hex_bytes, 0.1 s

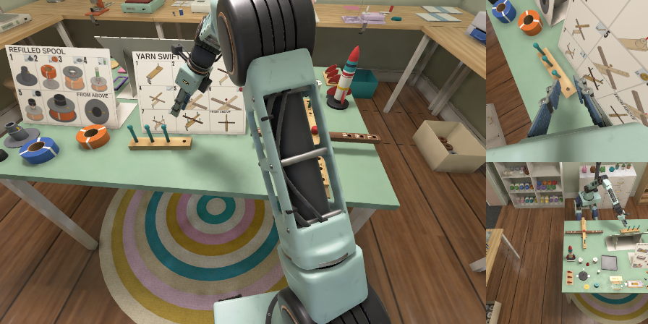R -214 434 648, -49 85 19, 36 1 93, 34. Base. Camera 597, 0 74 68, 100 0 0

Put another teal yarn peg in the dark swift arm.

8687888B282F8097BDC10800800800
